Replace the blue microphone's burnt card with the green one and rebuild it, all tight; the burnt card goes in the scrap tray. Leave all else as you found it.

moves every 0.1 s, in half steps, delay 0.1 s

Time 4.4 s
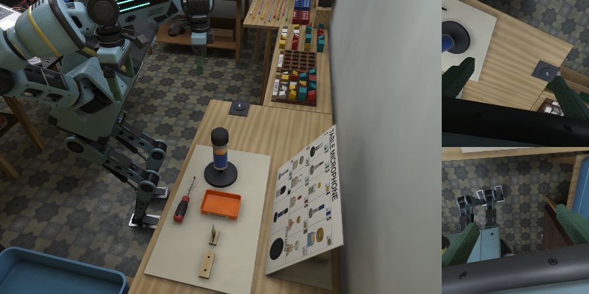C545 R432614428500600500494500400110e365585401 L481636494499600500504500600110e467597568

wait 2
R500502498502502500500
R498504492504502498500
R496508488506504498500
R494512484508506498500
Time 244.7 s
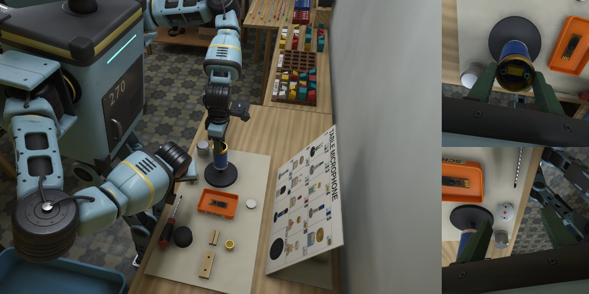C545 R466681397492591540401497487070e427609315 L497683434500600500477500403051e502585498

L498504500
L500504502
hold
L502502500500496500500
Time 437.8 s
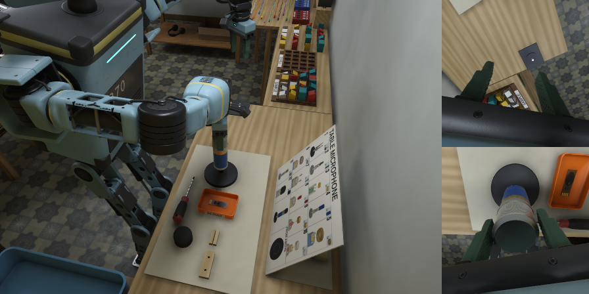C545 R497674434501600501513501401056e471597365 L515632505500600500439500579060e477581572

R500500500
R500500500500502500494
hold
R500500500500508500500
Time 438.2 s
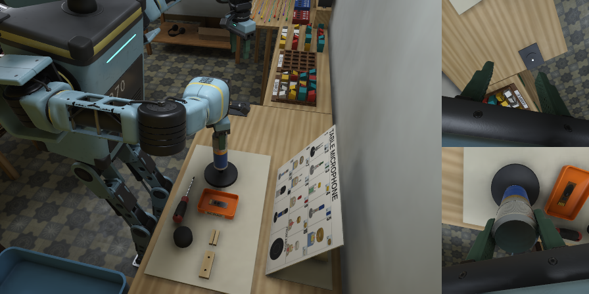C545 R497674434500600501523501403052e471597364 L515632505500600500439500579060e477581572

R500500500500548500500
R500500500500594500500
R500500500500614500500e500494502
R500500500500616500500
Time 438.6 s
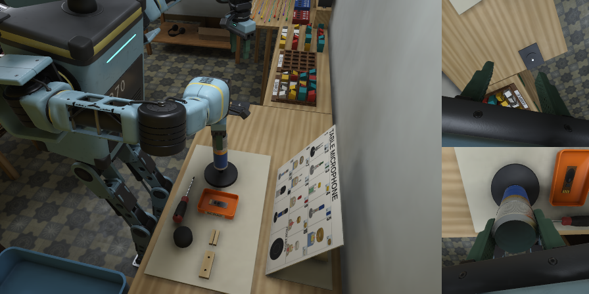C545 R497674434501600501486501401052e471597365 L515632505500600500439500579060e477581572

R500500500502616500500
R500500500502618500500
R500500500500618500500e500494502
R500500500500618498500
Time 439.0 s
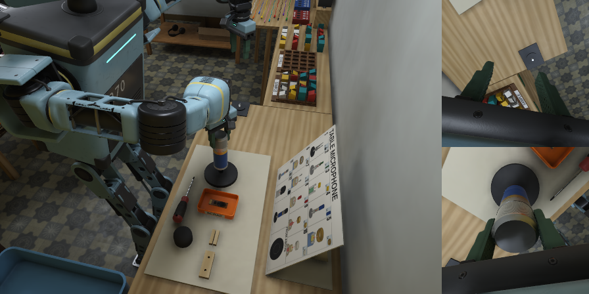C545 R497674434500600501414501448052e471597365 L516632505500600500439500579060e477581572

R500500500500616498500
R500500500502616498500
R500500500502618498500e500494500
R500500500500618498500
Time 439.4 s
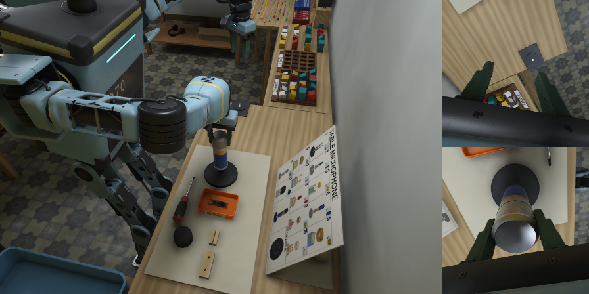C545 R497674434500600502410499545052e471596365 L516632505500600500439500579060e477581572

R500500498500616500500
R500500498500616500500
R500500500500618498500e502492504
R500500500500618498500
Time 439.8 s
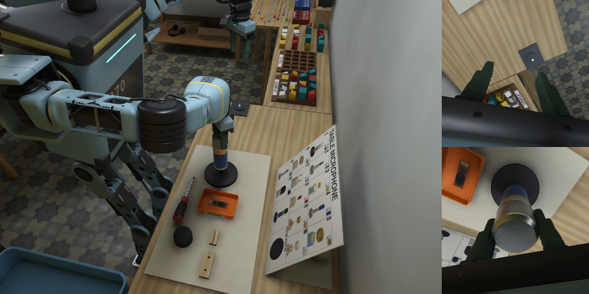C545 R497674434500600502467498595052e471596365 L515632505500600500439500579060e477581572

R498500500500616500500
R498500500500616500500e500494504
R498500500500618500500
R498500500500618500500
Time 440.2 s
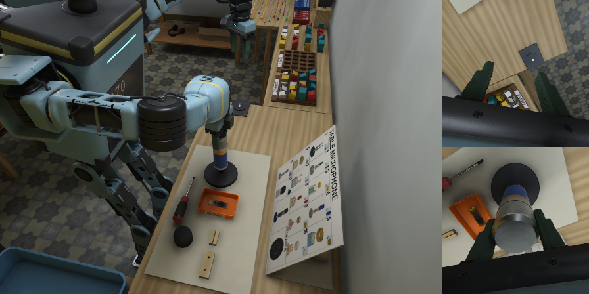C545 R497674434500600501553499585052e471594366 L516632505500600500439500579060e477581572

R500500500502616500500e502494502
R500500500502608500510
R500500500500568500508
R500500500500524500500
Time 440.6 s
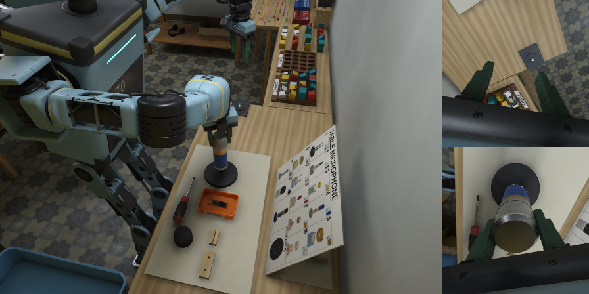C545 R497674434500600501600500508061e471593366 L515632505500600500439500579060e477582572

hold
hold
hold
R500500500500450500500
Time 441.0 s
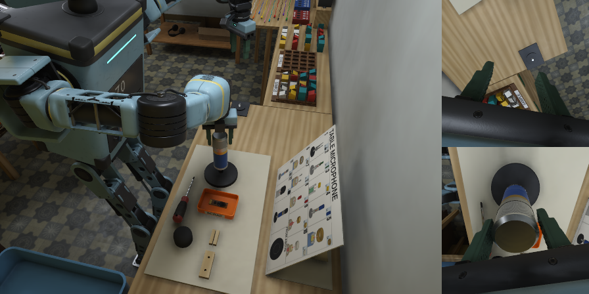C545 R497674434500600501600500504060e471593366 L515632505500600500439500579060e477582572

R500500500500402500500
R500500500500384500500
R500500500500384500500
R500500500500384500500
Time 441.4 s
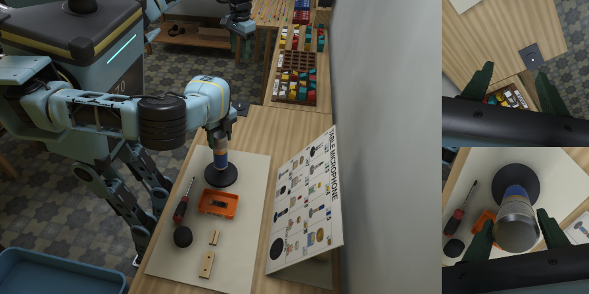C545 R497674434500600501574499567060e471594365 L515632505500600500439500579060e477582572

R500500500500382500500e500498502
R500500500500382500500
R500500500500384498500
R500500500500384500500
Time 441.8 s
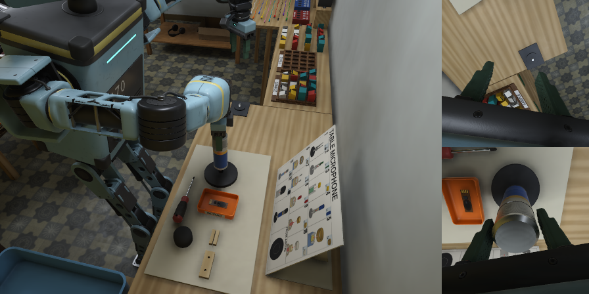C545 R497674434500600502483499599060e471595365 L515632505500600500439500579060e477581572

R500500500498382500500
R500500500500382500500
R500500502500384500500
R502500500500384500500e500498502
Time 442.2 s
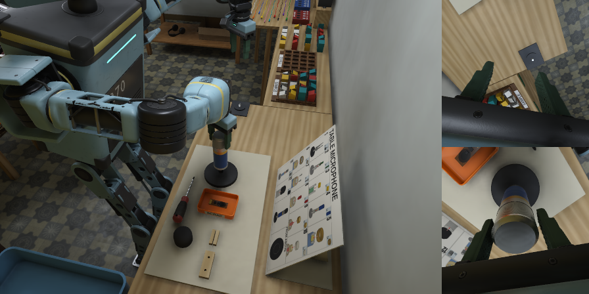C545 R497674434500600501419499558060e471596365 L515632505500600500439500579060e477581572

R500500500500382500500
R500500500500382500500
R500500500498384500500
R502500500498384500500
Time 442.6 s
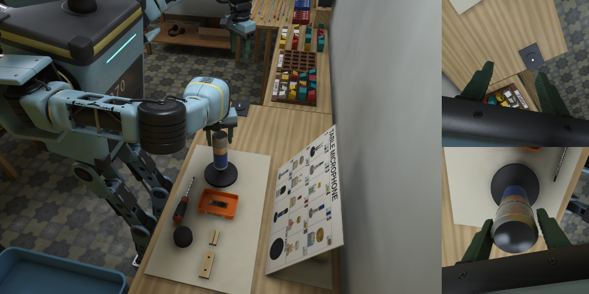C545 R497675434500600501404501473060e471596365 L515632505500600500439500579060e477581572

R500500500500382500500
R498500500500382502500
R500500500500384500500e500496502
R500500500500384500500
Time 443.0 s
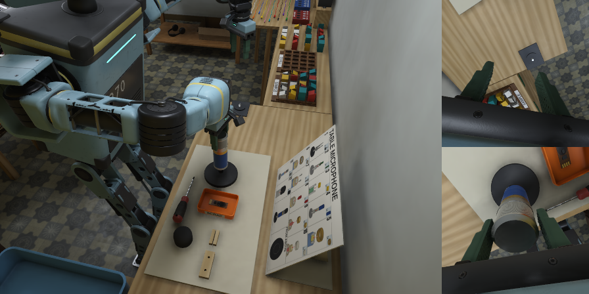C545 R497674434500600501460501408060e471597365 L515632505500600500439500579060e477581572

R500500500498390500494
R500502500498432500500
R500500500500478500494
hold
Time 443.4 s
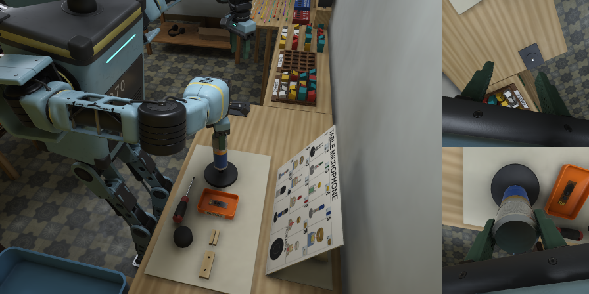C545 R497674434501600501522501403052e471597365 L515632505500600500439500579060e477581572

R500500500500508500500
R500500500500550500494
R500500500500594500500
R500500500502614500500e500496500
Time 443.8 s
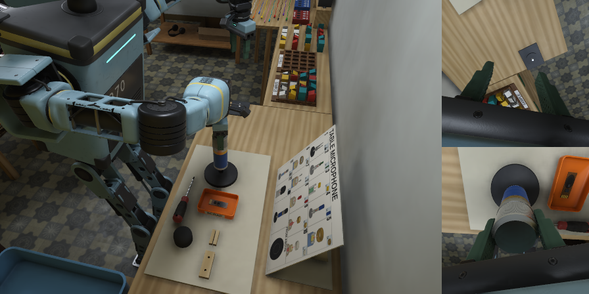C545 R497674434500600501497501400052e471597365 L515632505500600500439500579060e477581572

R500500500502616500500
R500500500500616500500
R500500500502618500500
R500500500502618498500e500494500
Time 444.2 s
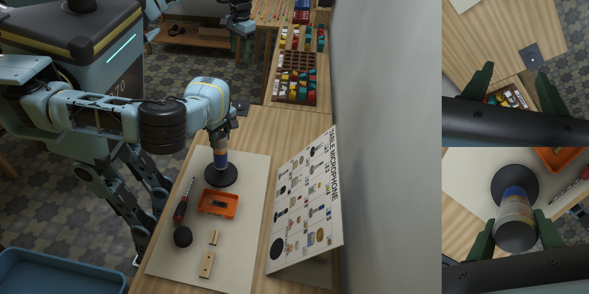C545 R497674434500600501421500439052e471597365 L515632505500600500439500579060e477581572

R500500500500616498500
R500500500500616498500
R500500500500618498500
R500500500500618498500e500494500
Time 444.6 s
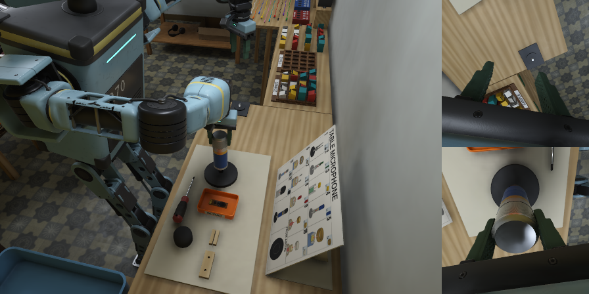C545 R497675434499600501406499535052e471596365 L516632505500600500439500579060e477581572

R500500500500616498500
R500500500500616498500
R500500500500618498500
R500500500500618498500e500492504
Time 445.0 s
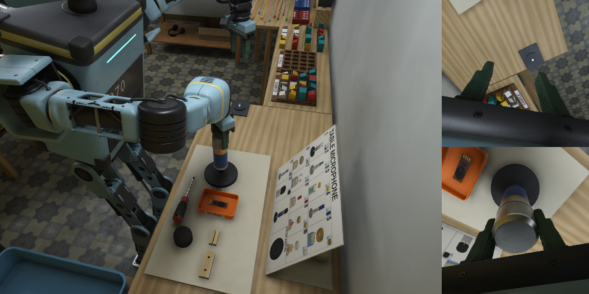C545 R497675434500600502468498595052e471596365 L516632505500600500439500579060e477581572

R500500500500616498500
R500500500500616500500
R500500500500618500500
R500500500500618500500e502492504
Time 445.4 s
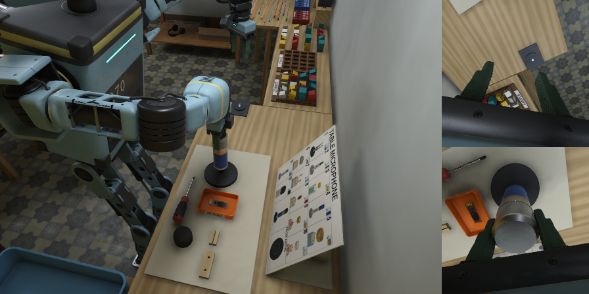C545 R497675434500600502543498590052e471595365 L515632505500600500439500579060e477581572

R500500500500616500500
R500500500500618500500
R500500500500610500510
R500500500500568500508
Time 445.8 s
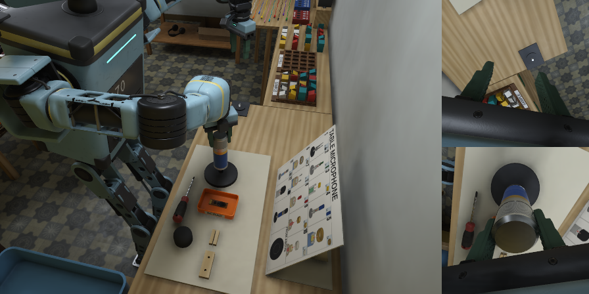C545 R497675434500600501599500514054e471594366 L515632505500600500439500579060e477581572

hold
hold
R500500500500500500500
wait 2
R500500500500452500500e500496500
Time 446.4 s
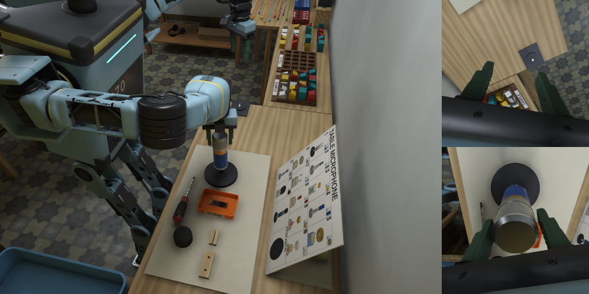C545 R497675434500600501600500504060e471594366 L515632505500600500439500579060e477581572

R500500500500406500500
R500500500500390500500
R500500500500390500500
R500500500500390500500
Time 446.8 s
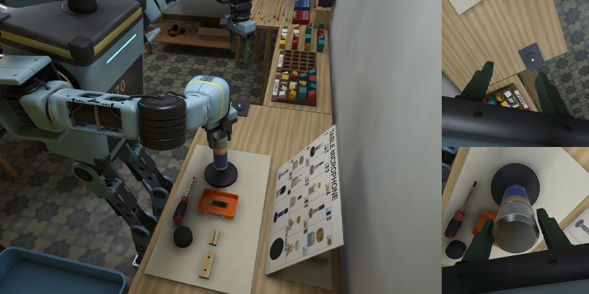C545 R497675434500600501576499565060e471594366 L515632505500600500439500579060e477581572

R500500500500388500500
R500500500500388500500
R500500500498390500500e500496502
R500500500498390500500
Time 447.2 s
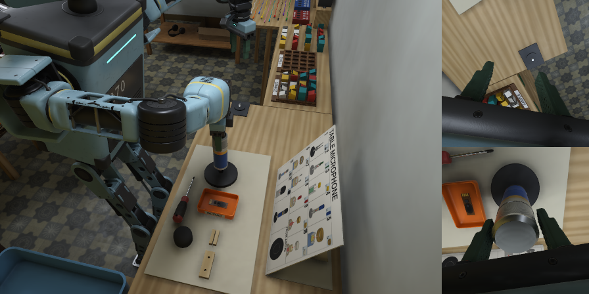C545 R497675434500600501492499600060e471595365 L515632505500600500439500579060e477581572

R500500500500390500500
R500502500500390502500
R500500500500388500500
R500498500500388500500
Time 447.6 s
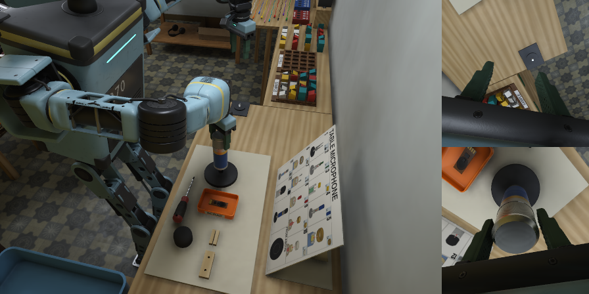C545 R497675434500600501420499560060e471596365 L515632505500600500439500579060e477581572

R500500500500390500500
R500500500500390500500e500496502
R500500500500388500500
R500500500500388500500
